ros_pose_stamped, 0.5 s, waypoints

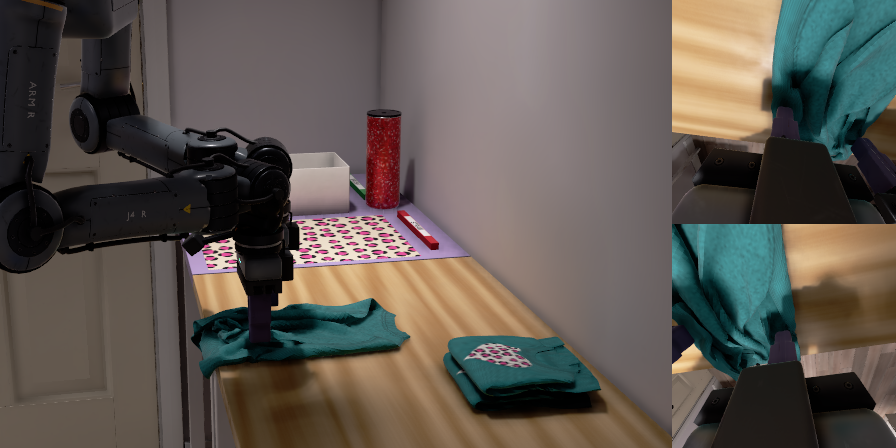R 257 -43 40, 0 0 -100, 18 -98 0, 0. L 266 93 40, 0 0 -100, 16 -99 0, 0. Base. Camera 298 -1395 595, 5 96 -28, 100 -5 1
right_pose: {position: {x: 0.2567, y: -0.0434, z: 0.0396}, orientation: {x: -0.996, y: -0.089, z: 0.000, w: 0.002}}
right_gripper: {position: 0.0000}
left_pose: {position: {x: 0.2663, y: 0.0935, z: 0.0400}, orientation: {x: 0.997, y: 0.082, z: -0.001, w: 0.002}}
left_gripper: {position: 0.0000}
base: {forward: 0.0000, left: 0.0000, turn_left: 0.000}

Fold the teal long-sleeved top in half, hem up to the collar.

right_pose: {position: {x: 0.3038, y: -0.0431, z: 0.0667}, orientation: {x: -0.981, y: -0.193, z: -0.001, w: -0.001}}
right_gripper: {position: 0.0150}
left_pose: {position: {x: 0.2982, y: 0.1084, z: 0.0665}, orientation: {x: 1.000, y: -0.021, z: -0.003, w: 0.001}}
left_gripper: {position: 0.0153}
base: {forward: 0.0001, left: 0.0001, turn_left: 0.000}
